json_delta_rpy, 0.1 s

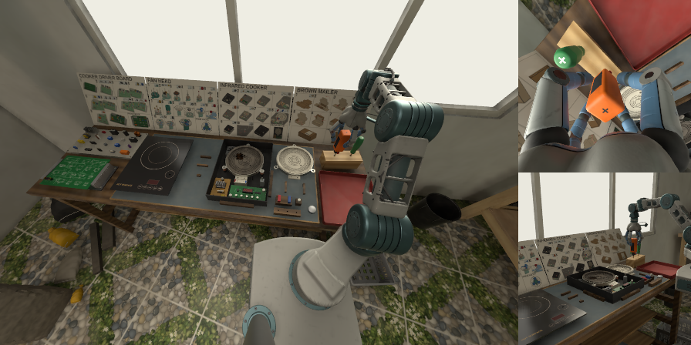R 628 -194 191, -2 0 -100, -5 100 0, 64, tips 0 -41 157, 41 0 158, 0 41 158, -42 0 158. Base. Head 3 55. Camera 12 167 761, 57 3 -82, 5 -100 0

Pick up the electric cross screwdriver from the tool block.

{"arm": {"position": {"x": 0.5, "y": 0.1, "z": -2.0}}}
